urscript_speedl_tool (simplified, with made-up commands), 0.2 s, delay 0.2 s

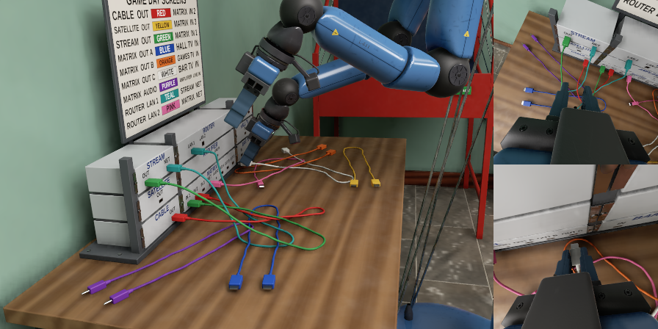R -21 406 1339, -51 85 16, 31 0 95, 19. L -33 193 913, -57 82 8, 14 0 99, 27. Base. Camera 446, -2 30 95, 100 6 0

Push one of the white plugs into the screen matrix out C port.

right: speedl(in_tool([0.035, 0.004, 0.017, 0.00, 0.00, 0.00]), a=5)
right: rq_move(255)
left: speedl(in_tool([0.000, 0.000, 0.000, 0.00, 0.00, 0.00]), a=5)
left: rq_move(182)
set_base([0.000, 0.000, 0.00])
